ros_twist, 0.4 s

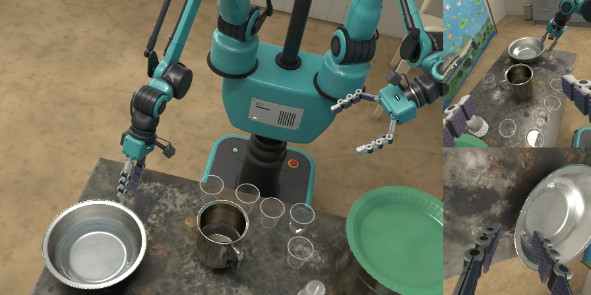R 609 -335 137, 39 -10 -91, 88 -24 40, 45. L 509 159 421, 45 -75 -49, -85 -53 3, 116. Camera 1423 -15 1312, -66 -7 -75, -22 97 10

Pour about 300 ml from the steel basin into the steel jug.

right_twist: {linear: {x: 0.067, y: -0.019, z: -0.133}, angular: {x: 0.00, y: 0.00, z: 0.00}}
right_gripper: {position: 0.045}
left_twist: {linear: {x: 0.000, y: 0.000, z: 0.000}, angular: {x: 0.00, y: 0.00, z: 0.00}}
left_gripper: {position: 0.116}
